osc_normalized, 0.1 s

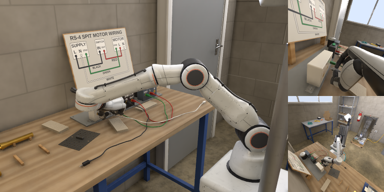R 670 243 888, 41 -29 -86, -3 -95 31, 0, tips 25 50 155, 26 79 157, 9 64 89, -14 61 79, -31 59 72. Base. Camera -216 930 1407, 64 -68 -36, -73 -68 -1

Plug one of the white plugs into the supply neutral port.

[0.020, 0.002, 0.005, 0.000, 0.000, 0.000, 1.00, 0.000, 0.000, 0.000, 0.000, 0.000, 0.000, 0.000, 0.000, 0.000, 0.000, 0.000, 0.000, 0.000, 0.000, 0.000, 0.000, 0.000, 0.000]
